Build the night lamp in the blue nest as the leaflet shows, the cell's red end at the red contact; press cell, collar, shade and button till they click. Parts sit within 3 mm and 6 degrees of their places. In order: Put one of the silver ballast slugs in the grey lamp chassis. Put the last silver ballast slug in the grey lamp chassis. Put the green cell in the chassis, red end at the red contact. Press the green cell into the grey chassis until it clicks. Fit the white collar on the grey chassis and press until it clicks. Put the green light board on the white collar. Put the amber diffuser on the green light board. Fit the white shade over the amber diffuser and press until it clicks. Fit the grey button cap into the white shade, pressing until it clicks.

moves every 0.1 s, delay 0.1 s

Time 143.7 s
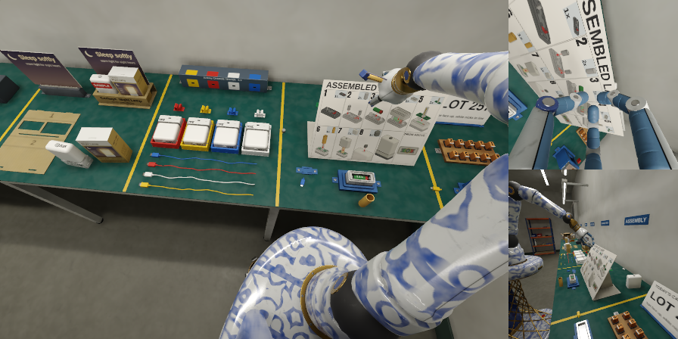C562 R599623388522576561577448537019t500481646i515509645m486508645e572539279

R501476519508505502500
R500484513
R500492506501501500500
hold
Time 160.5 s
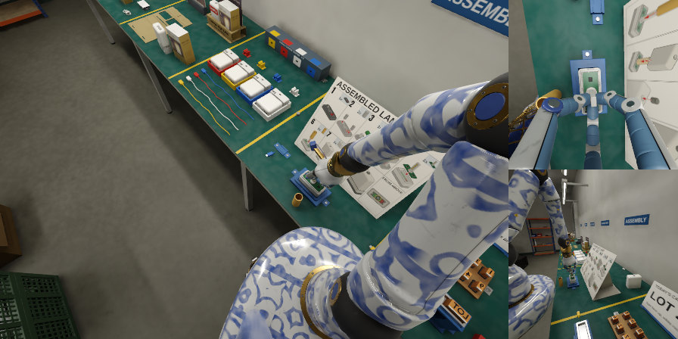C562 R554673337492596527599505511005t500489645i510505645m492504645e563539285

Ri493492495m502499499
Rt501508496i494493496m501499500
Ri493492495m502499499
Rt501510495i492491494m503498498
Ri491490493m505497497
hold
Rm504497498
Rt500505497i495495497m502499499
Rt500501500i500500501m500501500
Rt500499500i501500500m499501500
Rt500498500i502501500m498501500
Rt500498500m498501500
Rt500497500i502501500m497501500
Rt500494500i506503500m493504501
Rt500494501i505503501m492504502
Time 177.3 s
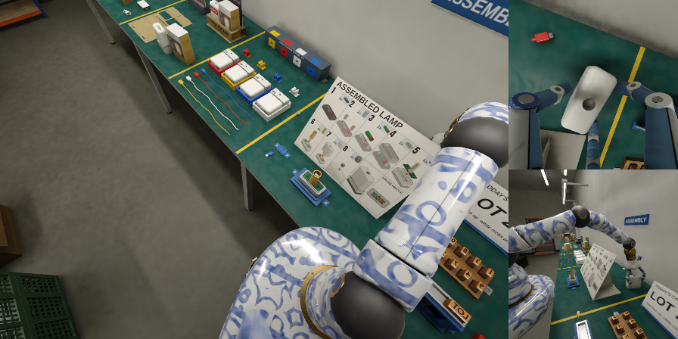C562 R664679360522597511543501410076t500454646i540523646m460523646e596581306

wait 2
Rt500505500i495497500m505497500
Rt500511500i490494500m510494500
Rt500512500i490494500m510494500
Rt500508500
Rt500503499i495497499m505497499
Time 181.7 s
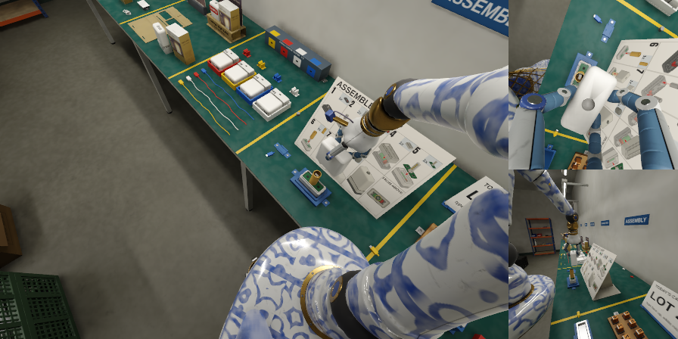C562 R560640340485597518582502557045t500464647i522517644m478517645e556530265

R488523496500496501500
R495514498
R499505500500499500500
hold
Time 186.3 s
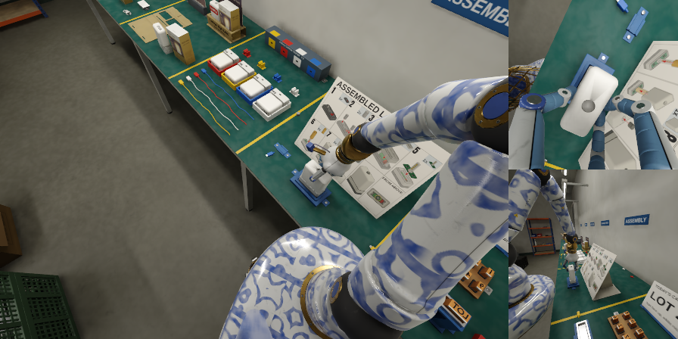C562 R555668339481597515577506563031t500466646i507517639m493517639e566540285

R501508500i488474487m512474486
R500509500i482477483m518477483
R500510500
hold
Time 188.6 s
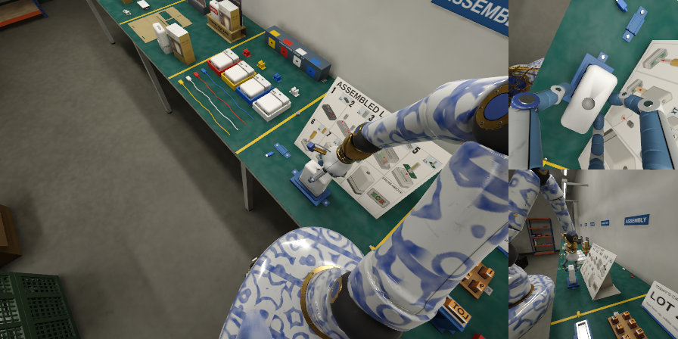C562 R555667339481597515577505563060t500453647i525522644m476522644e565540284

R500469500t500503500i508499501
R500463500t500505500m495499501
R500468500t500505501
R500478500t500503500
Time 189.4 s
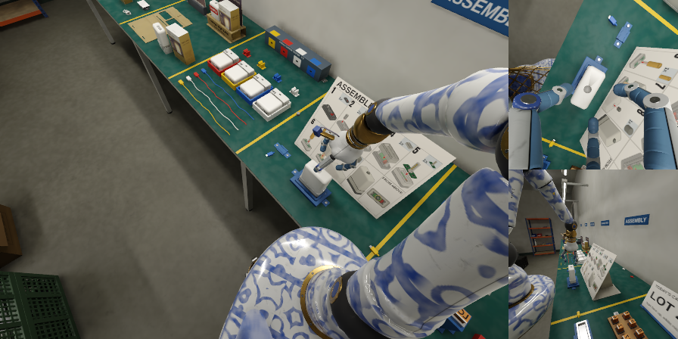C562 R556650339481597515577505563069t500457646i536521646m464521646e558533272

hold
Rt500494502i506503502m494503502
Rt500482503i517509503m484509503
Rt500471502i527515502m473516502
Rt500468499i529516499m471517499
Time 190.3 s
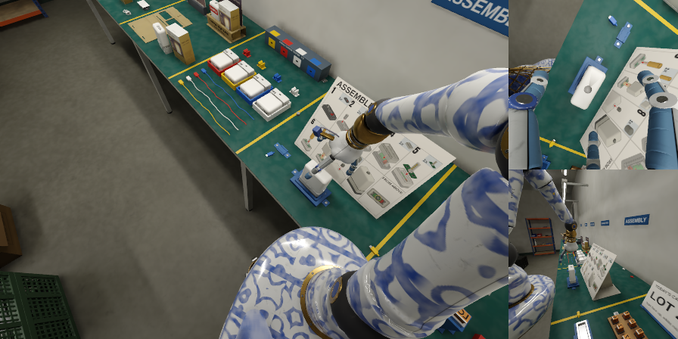C562 R555650339481597515577505563142t500419647i569540647m430540647e559533272

R501500500499501499500t500506500i498499500m502499499
R504499499497505497500t500514500i493496500m507496500
R507498499494511495500t500513500i490494500m510494500
R509499498490517491500t500510500i490494500m510494500
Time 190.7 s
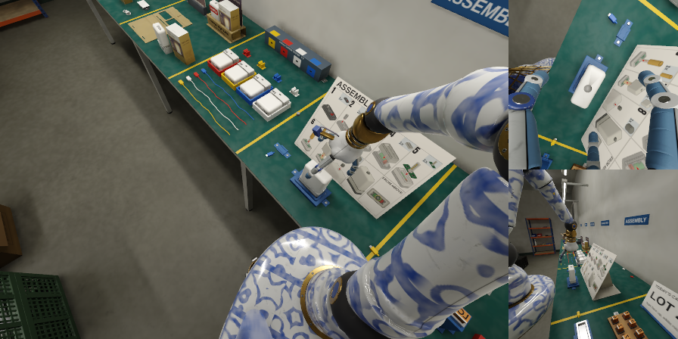C562 R556650339484598513579505561139t500424647i568539647m432539647e558533272

R510500498489519489500t500506500i490494500m509494500
R509501499491516490500t500504500i490494500m509495500
R507501498494511493500t500504500i490494500m509495500
R504500499t500505500i490494500m510495500
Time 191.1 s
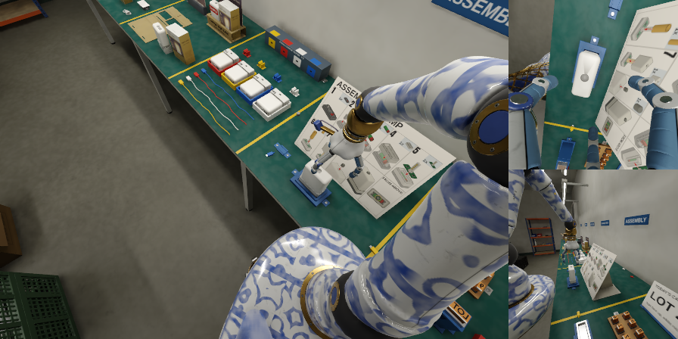C562 R560650338498600502592501539113t500435647i555532647m444532647e555534276

Rt500507500i490494500m509495500
R500500499t500508500i490494500m510494500
Rt500508500i490494497m510494499
R500500500t500508500i490494493m510494496
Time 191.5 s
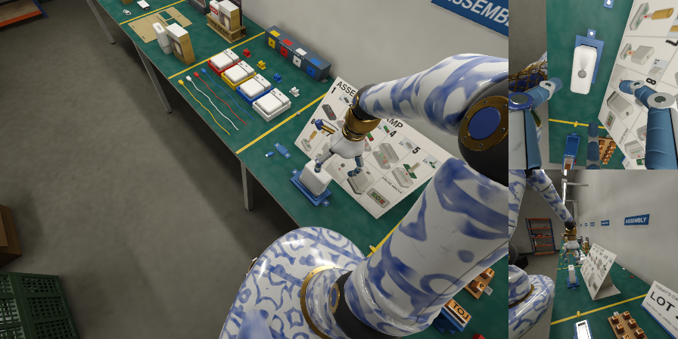C562 R562650337501600500594499535091t500442647i543525647m455526647e554534277

Rt500508500i490494489m510494491
Rt500508500i489494488m511494487 B501504500
Rt500511495i490494492m510494489 B502510500
Rt500512491i490495496m510494494 B504519500
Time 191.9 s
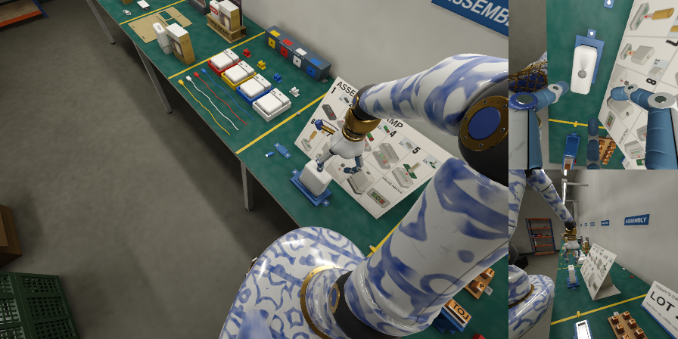C562 R561650337501600500594499535064t500452647i530517637m469518639e553534277

Rt500512489i492496499m509495498 B505527500
Rt500512490i495497500m505497500 B507535500
Rt500510494m504498500 B508540500
Rt500507497i499499500 B509546500
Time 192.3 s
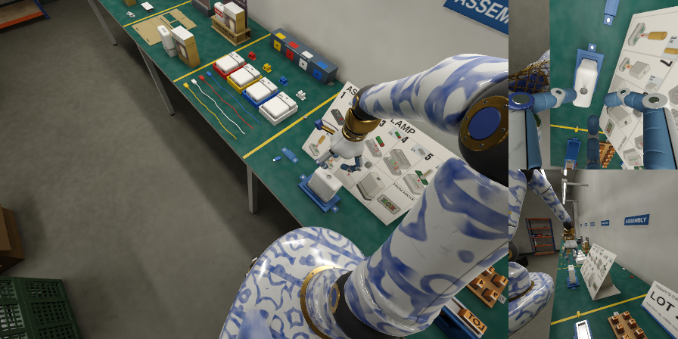C562 R561650337501600500594499535038t500467636i520512633m479512633e554534277

Rt500505499 B510551500
Rt500505500 B511555500
Rt500495501i497498498m503498498 B511556500
Rt500503500i499500500m500499500 B511558500
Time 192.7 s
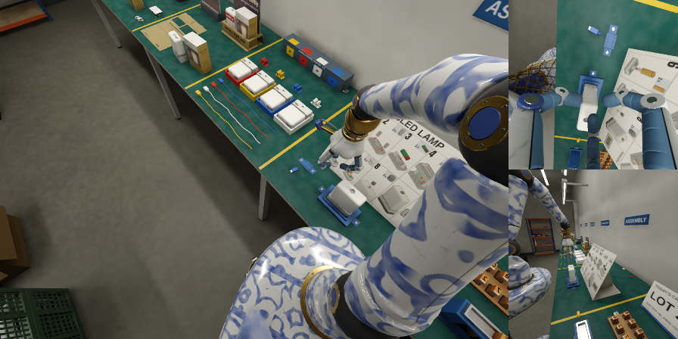C562 R562650337501600500594499535030t500475633i519511633m481511633e554534277

B511558500
Ri501501501 B511555500
B511553500
Ri501500500m500501500 B510549500
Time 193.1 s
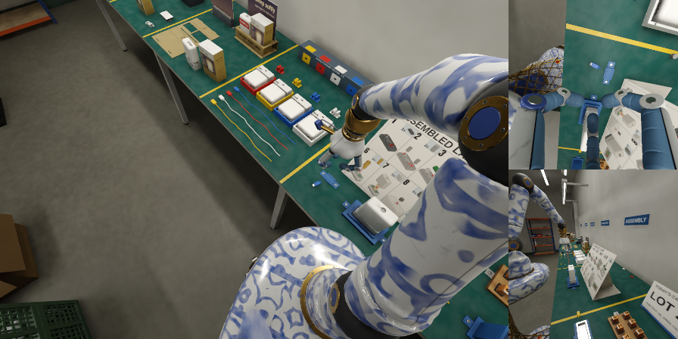C562 R562650337501600500594499535028t500478633i518511633m481510633e554534277

B509545500
B507539500
B506531500
B505524500
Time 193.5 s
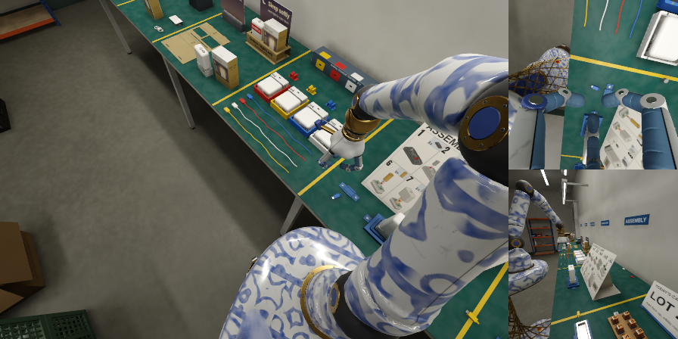C562 R562650337501600500594499535028t500478633i519511633m481511633e554534276

B503517500
B501508500
hold
hold
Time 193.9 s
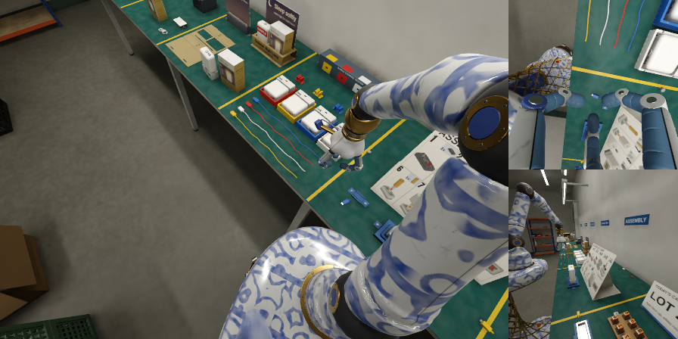C562 R562650337501600500594499535028t500478633i519511633m481511633e554534277

hold
hold
R507503505
R517507511
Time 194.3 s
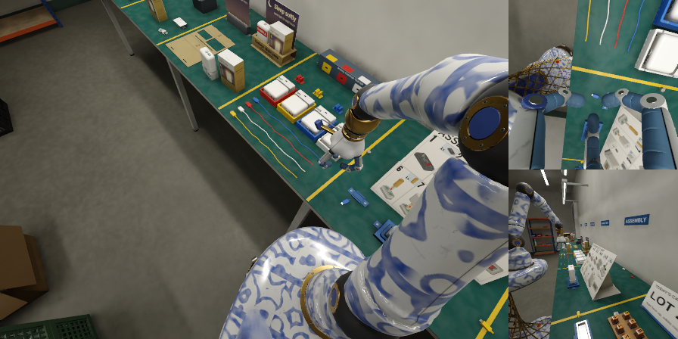C562 R562650337501600500594499535028t500478633i519511633m481511633e554534277

R527513519
R536517524
R542521528
R545522530
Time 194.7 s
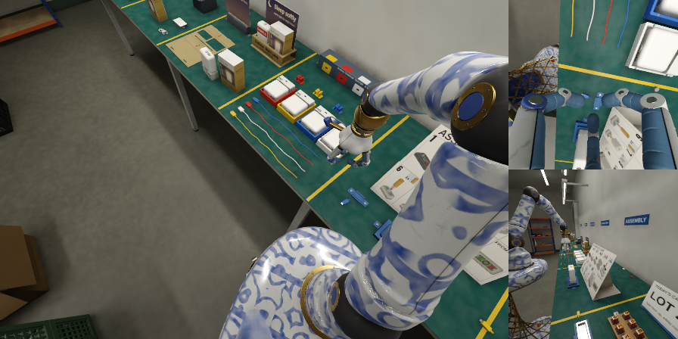C562 R572655345501600499594499535028t500478633i519511633m481511633e559539285

R546523532501500500500
R545523531
R545523531501501500500
R545524531
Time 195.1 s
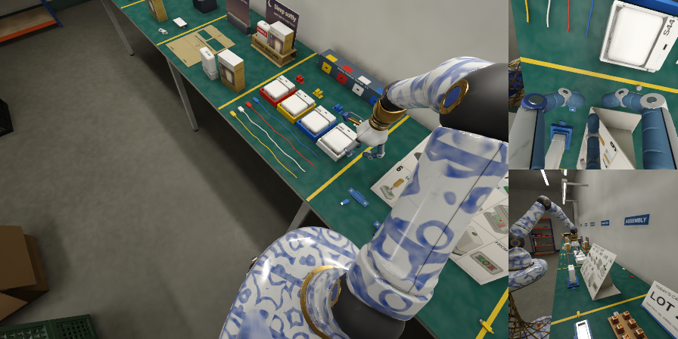C562 R591664358500600499594500535028t500478633i519511633m481511633e570551299

R544525530
R542525528
R535524524
R528523519
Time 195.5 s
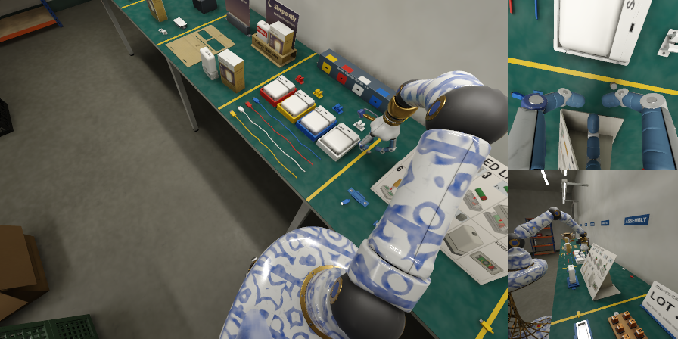C562 R609674371500600499594501534028t500478633i519511633m481511633e581569309

R517519512
R508515506
R502507502
R500502501
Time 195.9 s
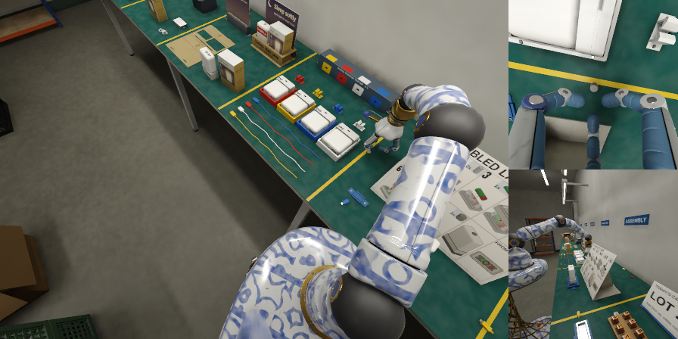C562 R618683376500600499594500534028t500478633i519511633m481511633e585581313

hold
hold
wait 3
R499505500
R499512500
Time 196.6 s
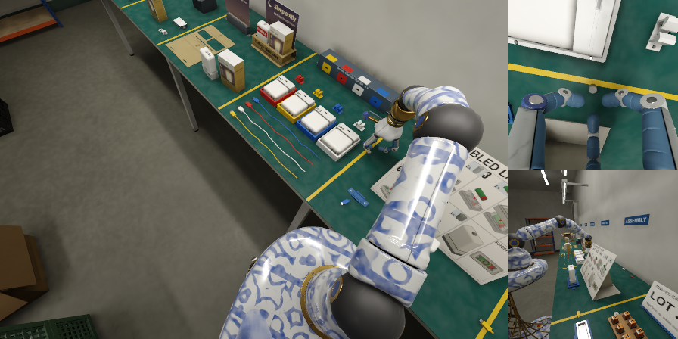C562 R618683377501600500594499534028t500478633i519511633m481511633e585581313

R499519500
R499522500
R499519499
R499513499
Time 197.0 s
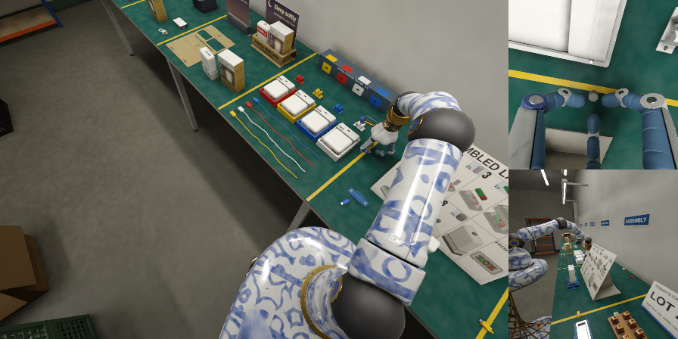C562 R617689377501600500594500534028t500478633i519511633m481511633e586586315

R500507500
hold
hold
hold
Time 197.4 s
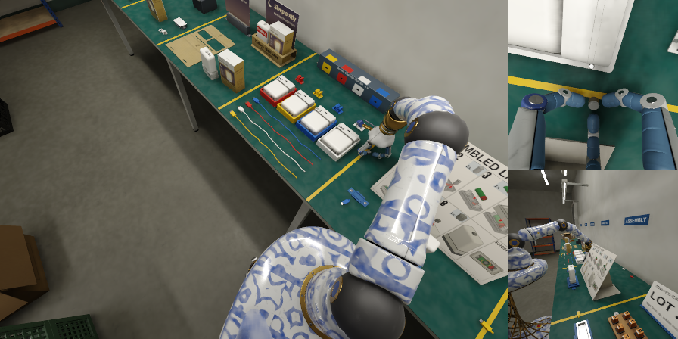C562 R617694377501600500594499534028t500478633i519511633m481511633e586588316

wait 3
Rt500505500i496497500m504497500
hold
Rt500505500i495498500m504497500
Rt500504500i495498500m505497500
Rt500504500i495498500m505498500
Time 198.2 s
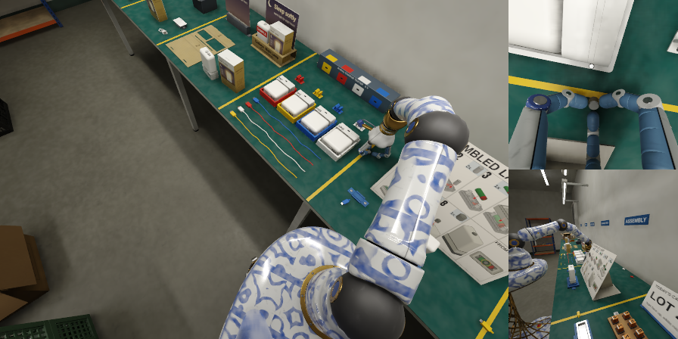C562 R617694377501600500594499534019t500483633i516509633m485509633e586588316

Rt500504500i496497500m505498500
Rt500504500i495497500m505497500
Rt500501499i498498498m502498498
Rt500503497i495497496m505497496
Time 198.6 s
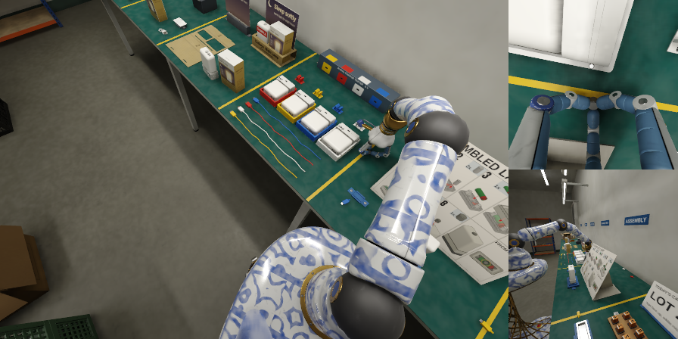C562 R617694377501600500594499534011t500486633i512507634m489507634e586588316

Ri495497495
Rm504498497
Rm504497497
hold
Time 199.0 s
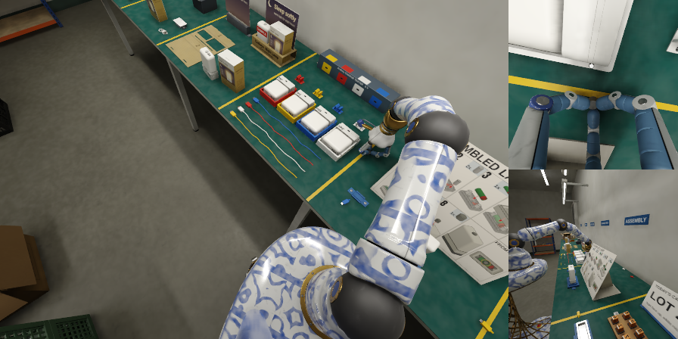C562 R617694377501600500594499534010t500486632i511507632m489507632e586588316

Rt500504497i494496496m505496496
hold
R499494500t500505496i493495495m507495495
R499484499
R493470495500501500500t500507496i492495494m508495494
R483459486500502501500t500507495i491495493m509494493
R475454475500504500500
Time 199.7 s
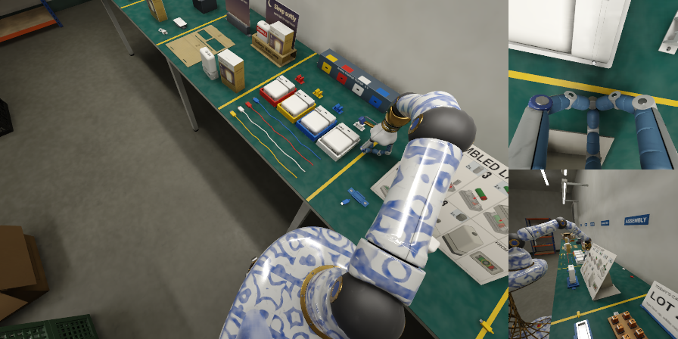C562 R616688376501600500594499534010t500486632i511506632m489506632e585582314

R473455465500506500500
R479460455499506500500
R489466447499507501500
R499472442499507501500e495460459
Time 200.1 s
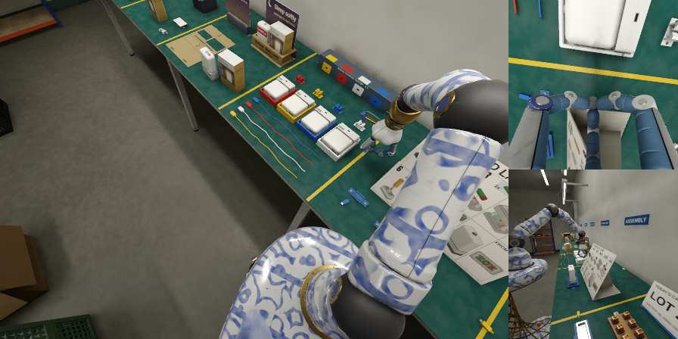C562 R606670362501600501596499527010t500486632i511506632m489506632e577559303

R507476439499507501500
R512480438499507501500
R515483437499507501500
R516486436498507500500
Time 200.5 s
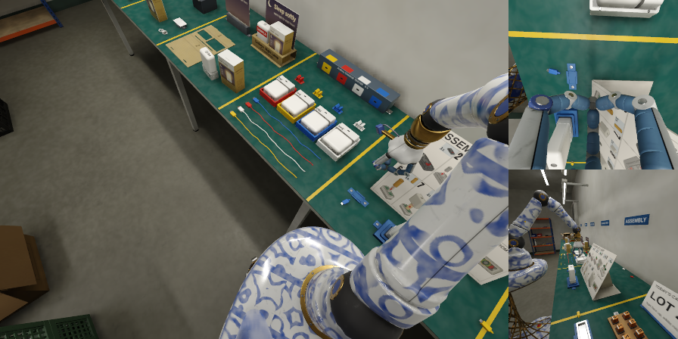C562 R608659337500600501599499517010t500486632i511506632m489506632e575543285

R517488436498507500500
R516490436499506501500
R517492436499506501500
R515497440499506500500t500508495i491494493
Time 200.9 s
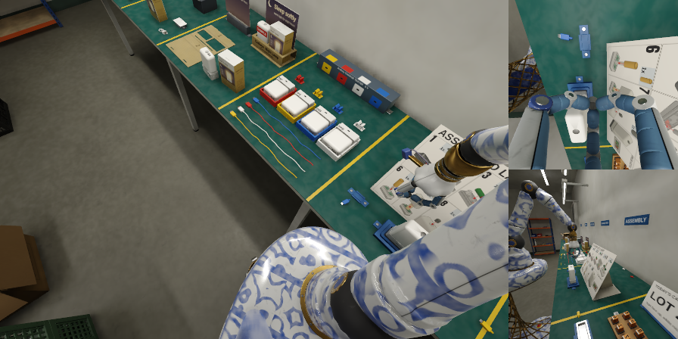C562 R615654310500600501600500508010t500486632i511506632m489506632e572535270

R513504448499505500500
R509510462499503500500
R505514479
R502512492499501500500
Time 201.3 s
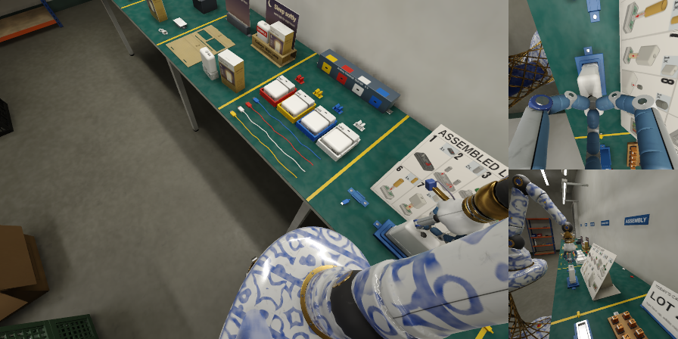C562 R620656289500600501600500501010t500486632i511506632m489506632e572533262

R501506498
hold
hold
hold
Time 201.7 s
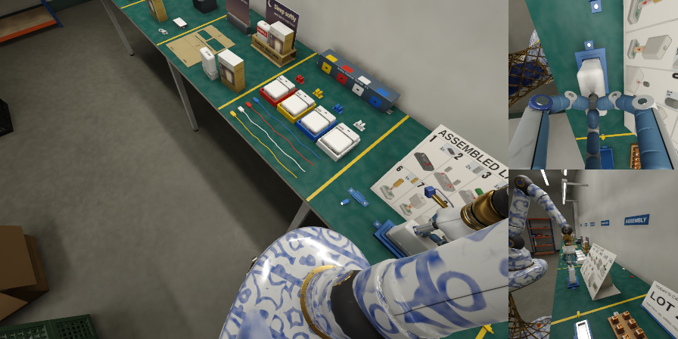C562 R621659286500600500600500500010t500486632i511506632m489506632e574534263

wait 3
R500501500
R500503500
R501504500
R501504500i491493493m509493493
